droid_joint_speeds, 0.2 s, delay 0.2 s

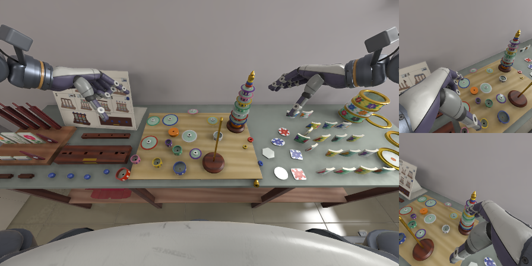R joints 53 80 -29 124 99 -64 40, 458 -251 347, -3 49 -87, 98 18 7, 96, tips 15 -12 123, 21 106 124, 4 106 125, -13 107 122, -28 104 102. L joints 53 82 -29 125 101 -67 43, 441 251 344, -8 -49 -87, -99 17 0, 72, tips 15 12 123, 15 -106 124, 6 -44 74, -10 -40 66, -22 -39 60. Torso joints 676. Base. Head 0 52. Camera 125 0 601, 62 0 -79, 0 -100 0

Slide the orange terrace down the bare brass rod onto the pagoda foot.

[-0.09, 0.05, 0.08, 0.03, 0.05, 0.01, 0.01, 0.00, 0.000, 0.000, 0.000, 0.000, 0.000, 0.000, 0.000, 0.000, 0.000, 0.000, 0.000, 0.000, 0.000, 0.000, 0.000, 0.00, 0.01, 0.00, 0.01, 0.00, 0.01, 0.00, 0.25, 0.000, 0.000, 0.000, 0.000, 0.000, 0.000, 0.000, 0.000, 0.000, 0.000, 0.000, 0.000, 0.000, 0.000, 0.000, 0.001, 0.000, 0.000, 0.00, 0.00, 0.00]
